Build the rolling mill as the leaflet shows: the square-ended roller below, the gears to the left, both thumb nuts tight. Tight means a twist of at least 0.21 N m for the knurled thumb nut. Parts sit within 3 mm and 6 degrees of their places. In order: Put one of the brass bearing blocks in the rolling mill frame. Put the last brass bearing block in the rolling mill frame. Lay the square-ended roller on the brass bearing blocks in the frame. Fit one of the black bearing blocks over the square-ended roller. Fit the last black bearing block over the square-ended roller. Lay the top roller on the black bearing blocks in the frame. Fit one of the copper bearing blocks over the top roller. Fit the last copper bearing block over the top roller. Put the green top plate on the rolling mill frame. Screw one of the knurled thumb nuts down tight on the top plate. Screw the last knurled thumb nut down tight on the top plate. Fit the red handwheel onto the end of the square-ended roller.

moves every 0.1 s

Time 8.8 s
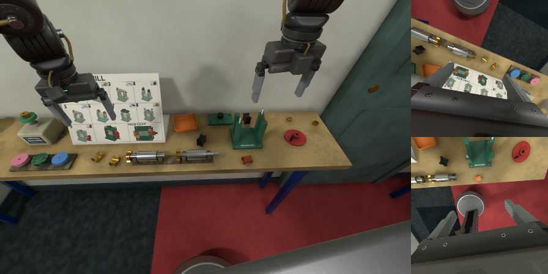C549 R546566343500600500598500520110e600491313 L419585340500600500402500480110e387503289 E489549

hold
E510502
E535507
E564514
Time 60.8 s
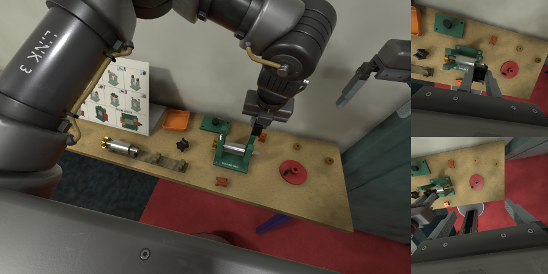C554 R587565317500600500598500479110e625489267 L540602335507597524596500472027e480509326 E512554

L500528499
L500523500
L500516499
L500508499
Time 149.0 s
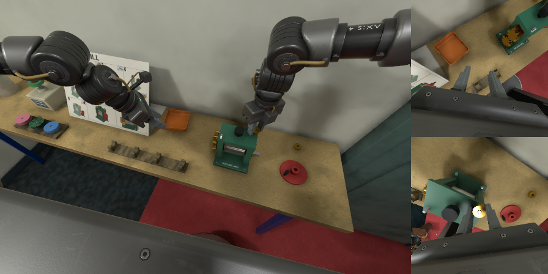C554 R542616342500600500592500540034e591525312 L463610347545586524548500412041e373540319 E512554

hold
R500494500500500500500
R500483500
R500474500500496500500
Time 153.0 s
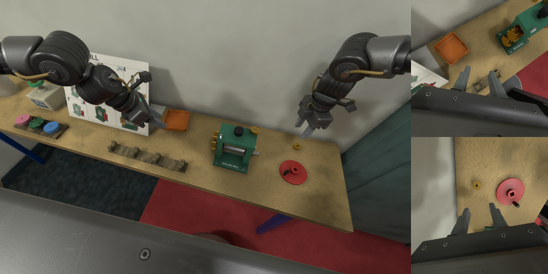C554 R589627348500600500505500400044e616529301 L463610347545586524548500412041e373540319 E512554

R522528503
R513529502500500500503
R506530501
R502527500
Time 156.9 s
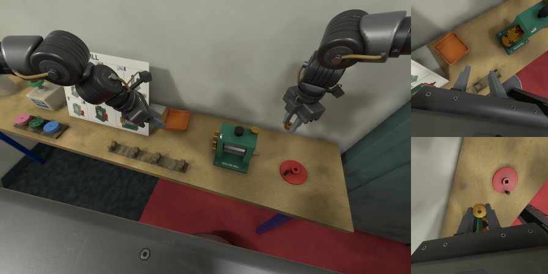C554 R571614345501600501533500406027e607519303 L463610347545586524548500412041e373539319 E512554

R441477491500480501500e462478509
R440477490499480501500
R440477490499480500500
R440476491500480500500
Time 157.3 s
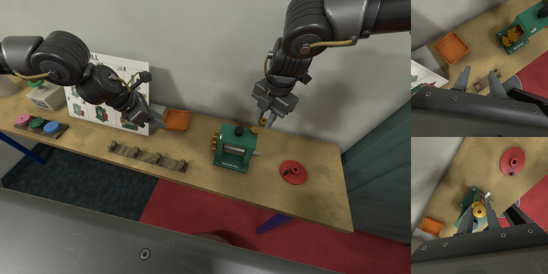C554 R543603341500600500562500422027e590510307 L463610347545586524548500412041e373540319 E512554

R443477491500481500500
R450480492500483500500
R456483493500485501500
R465490494500488501500
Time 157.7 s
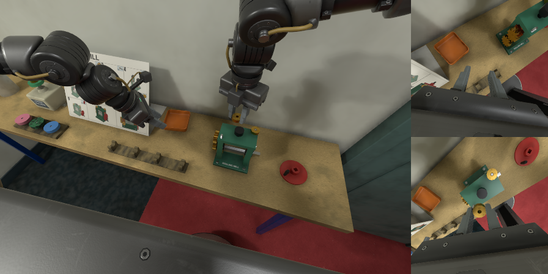C554 R521594337500600500580500440027e573504307 L463610347545586524548500412041e373540319 E512554

R474499495500491500500
R485509498500494500500
R493517500
R499518500
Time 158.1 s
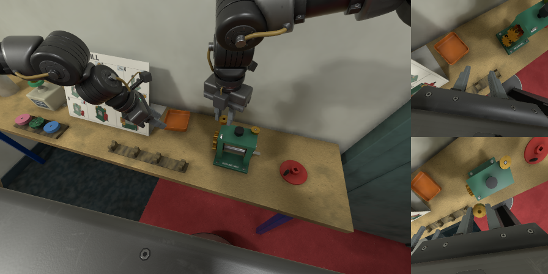C554 R514597336500600500585500448027e566506308 L463610347545586524548500412041e373540319 E512554

R501515499
R501508500
hold
hold
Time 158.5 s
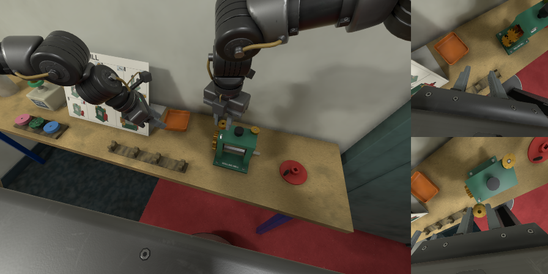C554 R514601336500600500585500448027e565509310 L463610347545586524548500412041e373540319 E512554

hold
hold
hold
hold
R500510500
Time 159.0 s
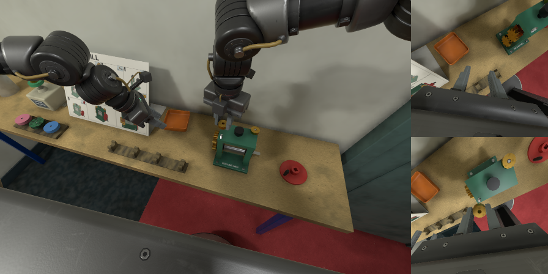C554 R514601336500600500585500448027e565509310 L463610347545586524548500412041e373540319 E512554

R500519500
R500523500
R501521501
R501515500
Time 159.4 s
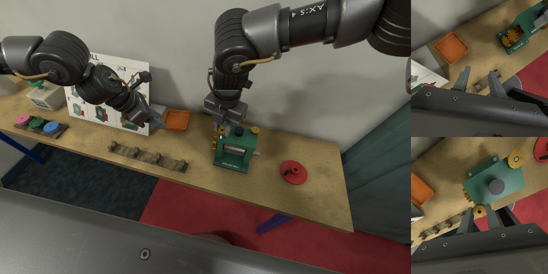C554 R514611336500600500585500447027e565514312 L463610347545586524548500412041e373540319 E512554

R500510499
R500509499
R500509500
R500506500
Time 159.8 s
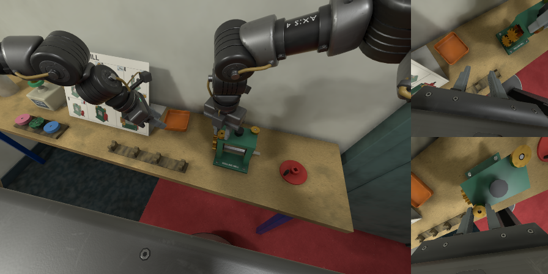C554 R514614336500600500585500448027e565517313 L463610347545586524548500412041e373540319 E512554

hold
hold
R500500500500523500500
R500500500500546500500
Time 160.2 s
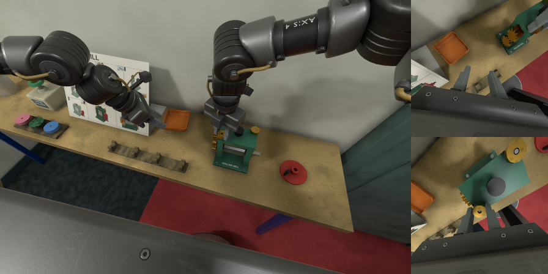C554 R514614336500600500572500431027e565518314 L463610347545586524548500412041e373540319 E512554

R500500500500558501500
R500500500500558501500
R500500500500559500500e504511503
R500500500500559500500e501501500
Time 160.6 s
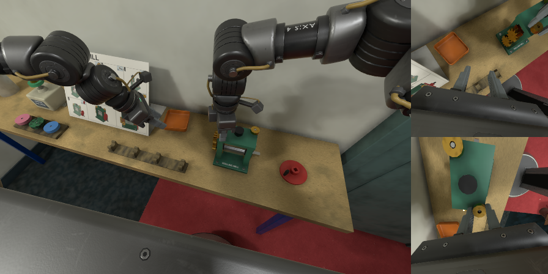C554 R514614336500600500497500400027e567524315 L463610347545586524548500412041e373540319 E512554

R500500500501558500500
R500500500501558500500e500497499
R500500500500559500500
R500500500500558500500e499499500
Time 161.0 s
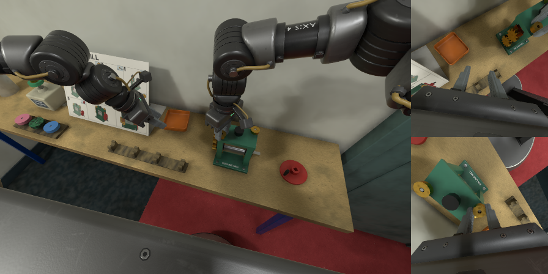C554 R514614336500600500423500436027e567523315 L463610347545586524548500412041e373539319 E512554

R500500500500559500500e501500500
R500500500500559500500e499496499
R501500500500558500500
R501500500500558500500e500500500
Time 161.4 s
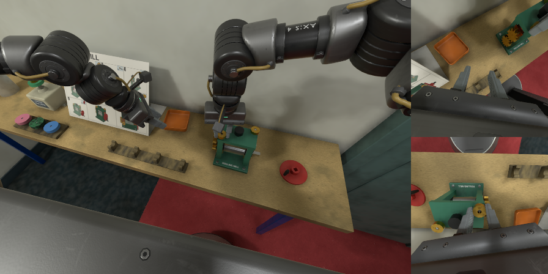C554 R514615336500600500401500514027e567524315 L463610347545586524548500412041e373539319 E512554

R501500500500558500500e499499500
R501500500500559500500e499496499
R501500500500559500500e499500500
R501500500500559500500e500501500
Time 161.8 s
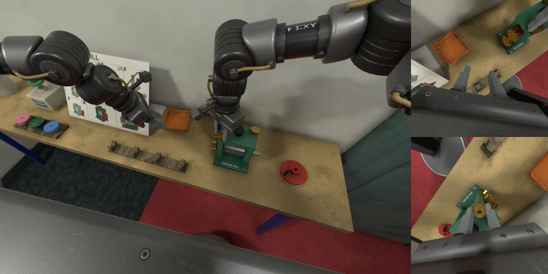C554 R514615336500600500444500583027e567523315 L463610347545586524548500412041e373540319 E512554

R501500500500559500500e500500500
R501500500500559500500e500500500
R501500500500559500500e499500500
R501500500500559500500
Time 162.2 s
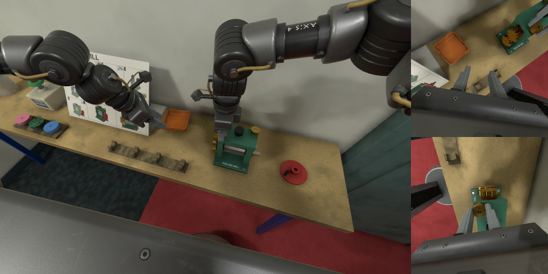C554 R514614336500600500525500597027e567523315 L463610347545586524548500412041e373539319 E512554

R501500500500558500500e499500500
R501500500500559500500
R501500500500558500500e501504501
R501500500500554500500e500499500
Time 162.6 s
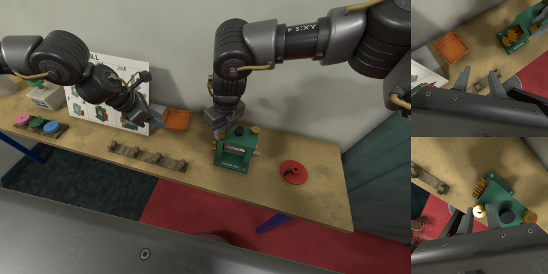C554 R514615336500600500589500546027e568525315 L463610347545586524548500412041e373539319 E512554

R501500500500535500500
R501500500500514500500
hold
hold
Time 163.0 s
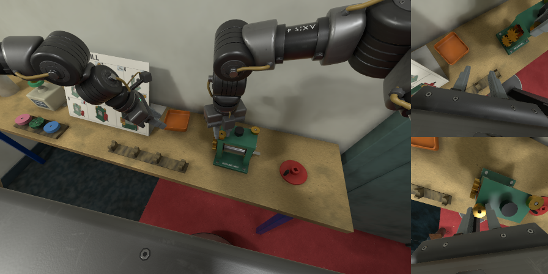C554 R514615336500600500596500526027e568525315 L463610347545586524548500412041e373540319 E512554

R501500500500500500510
hold
hold
hold
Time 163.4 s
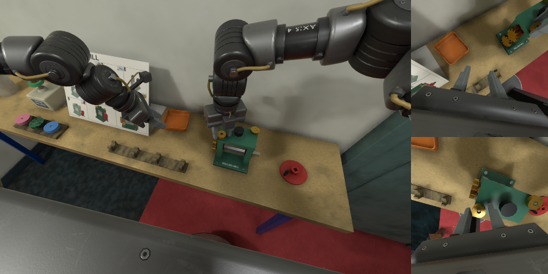C554 R514615336500600500597500526037e567525315 L463610347545586524548500412041e373540319 E512554

R499500499500496500500
R499499499500477500500
R500499500500455500500e495486496
R500500500500444500500
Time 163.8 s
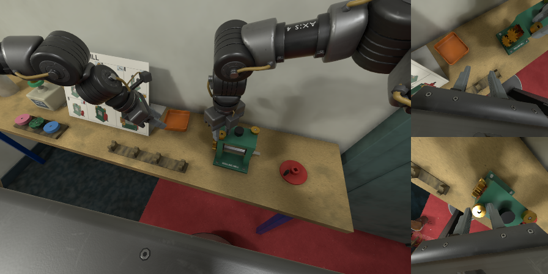C554 R514615336500600500577500563037e567522315 L463610347545586524548500412041e373539319 E512554

R500500499500441500500
R500499499500441500500
R501499500500441500500e493485495
R500500500500441500500
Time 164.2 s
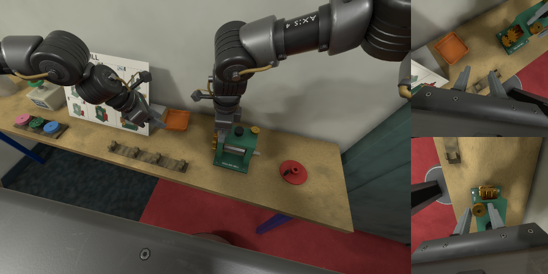C554 R514615336500600500504500600037e564516313 L463610347545586524548500412041e373540319 E512554

R500500500500442500500
R500500500500441500500e491488495
R500500500500441500500
R500499500500442500500
